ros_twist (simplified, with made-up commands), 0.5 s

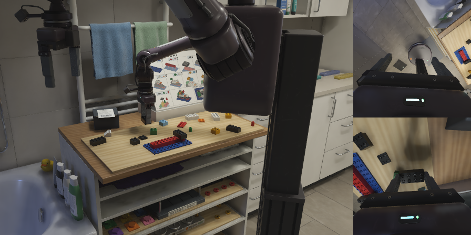R 468 -454 73, 0 0 -100, 58 -81 0, 62. L 471 208 424, 0 0 -100, 0 -100 0, 110. Base. Camera 29 937 618, 19 -92 -35, -98 -21 1

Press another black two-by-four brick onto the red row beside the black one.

right_twist: {linear: {x: -0.180, y: 0.134, z: 0.048}, angular: {x: -0.01, y: -0.02, z: 0.22}}
right_gripper: {position: 0.053}
left_twist: {linear: {x: -0.001, y: 0.000, z: 0.000}, angular: {x: 0.00, y: 0.00, z: 0.00}}
left_gripper: {position: 0.110}
cmd_vel: {linear: {x: 0.000, y: 0.000}, angular: {z: 0.000}}
